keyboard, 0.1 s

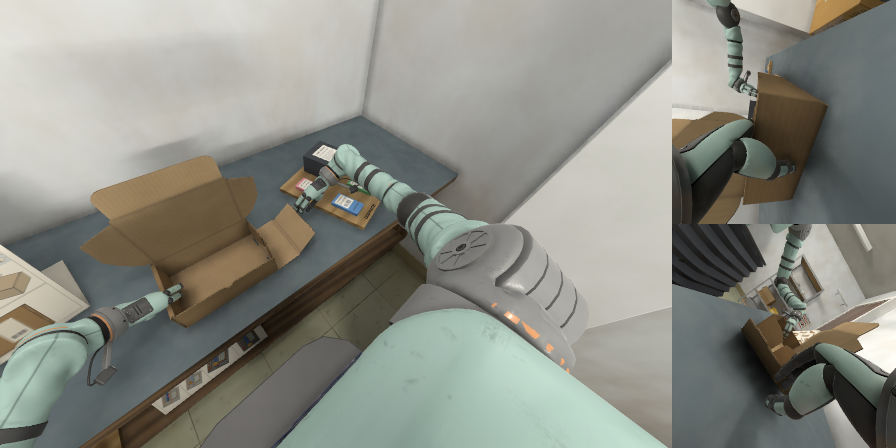R -66 539 472, -40 90 -15, -62 -39 -68, 19, tips 13 23 104, 17 56 105, 3 53 105. L -369 563 191, -23 84 49, -78 15 -61, 7, tips 11 -38 104, 17 -56 104, 4 -59 104. Base. Camera 591, 5 79 62, 100 -6 0

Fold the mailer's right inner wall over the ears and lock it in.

L> x7
